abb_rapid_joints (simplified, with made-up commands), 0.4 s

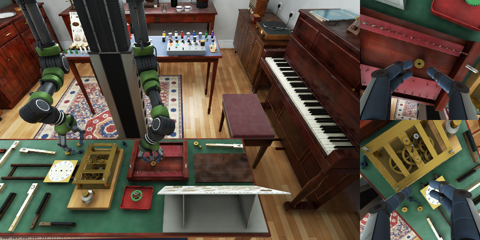R joints -13 1 95 30 -112 45, 444 -78 960, 21 9 -97, 87 -48 14, 36, tips 0 -26 145, 12 27 147, -12 27 147. L joints 17 3 77 40 -86 78, 464 263 867, 0 0 -100, 17 -99 0, 28, tips 0 23 146, 12 -22 147, -12 -22 147. Torso joints 817. Base. Camera 980 401 1655, -71 0 -71, 1 100 -1
T_ROB_R: MoveAbsJ [-13.4,0.6,95.4,29.6,-112.5,45.5], v10, fine, tool0;
T_ROB_R: g_MoveTo 35.6;
T_ROB_R: Set_thumb [0.0,-26.0,145.4];
T_ROB_R: Set_index [11.5,26.7,146.6];
T_ROB_R: Set_middle [-11.5,26.7,146.6];
T_ROB_L: MoveAbsJ [16.7,2.7,76.8,39.7,-86.0,77.9], v10, fine, tool0;
T_ROB_L: g_MoveTo 28.0;
T_ROB_L: Set_thumb [0.0,23.1,145.8];
T_ROB_L: Set_index [11.5,-22.0,146.5];
T_ROB_L: Set_middle [-11.5,-22.0,146.6];
Set_torso [817.0];
Set_base [0.0,0.0,0.0];

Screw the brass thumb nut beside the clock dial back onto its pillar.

T_ROB_R: MoveAbsJ [-5.0,-6.9,102.8,28.2,-112.9,42.3], v150, fine, tool0;
T_ROB_R: g_MoveTo 23.0;
T_ROB_R: Set_thumb [0.0,-23.9,146.0];
T_ROB_R: Set_index [11.5,22.3,146.6];
T_ROB_R: Set_middle [-11.5,22.2,146.6];
T_ROB_L: g_MoveTo 27.9;
T_ROB_L: Set_thumb [0.0,22.6,145.8];
T_ROB_L: Set_index [11.5,-21.6,146.4];
T_ROB_L: Set_middle [-11.5,-21.6,146.5];
Set_base [0.0,0.1,0.0];
